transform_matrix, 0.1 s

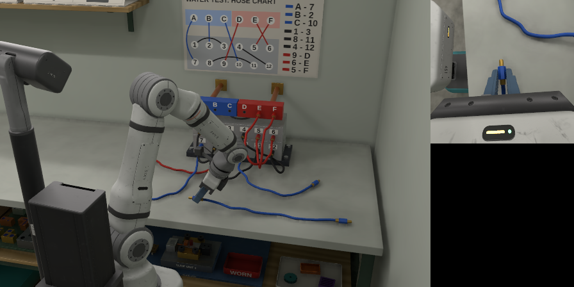R 400 -73 893, -4 53 -85, 100 7 0, 15. Base. Camera -847 -581 1739, 85 30 -44, 33 -94 -1
matrix: -0.062 0.997 -0.042 0.400 0.844 0.075 0.532 -0.073 0.533 -0.002 -0.846 0.893; gripper: 0.015
base: 0.000 0.000 0.000

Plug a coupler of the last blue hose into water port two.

matrix: 0.070 0.997 0.042 0.402 0.843 -0.082 0.532 -0.020 0.533 -0.002 -0.846 0.920; gripper: 0.000
